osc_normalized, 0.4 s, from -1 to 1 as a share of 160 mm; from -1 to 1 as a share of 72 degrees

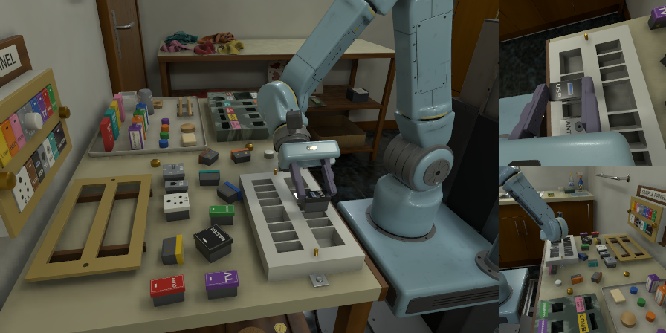R 390 148 79, 0 85 -53, 100 0 0, 43. Camera 576 600 388, -17 -86 -48, -98 19 2

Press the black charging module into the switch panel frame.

[-0.008, 0.002, -0.020, 0.000, 0.000, 0.000, 0.06]
